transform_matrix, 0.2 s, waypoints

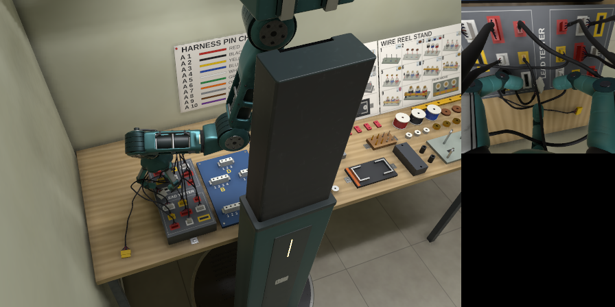R 182 270 876, -17 -7 -98, -81 58 10, 50, tips 0 -33 138, 29 16 138, -29 17 138. Base. Camera -630 386 1924, 61 -26 -75, -38 -93 2
matrix: -0.564 -0.809 -0.165 0.182 -0.812 0.580 -0.070 0.270 0.152 0.095 -0.984 0.876; gripper: 0.050; thumb: 0.000 -0.033 0.138; index: 0.029 0.016 0.138; middle: -0.029 0.017 0.138
base: 0.000 0.000 0.000

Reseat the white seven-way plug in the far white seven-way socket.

matrix: -0.559 -0.811 -0.171 0.183 -0.813 0.577 -0.081 0.270 0.164 0.093 -0.982 0.878; gripper: 0.051; index: 0.028 0.016 0.138
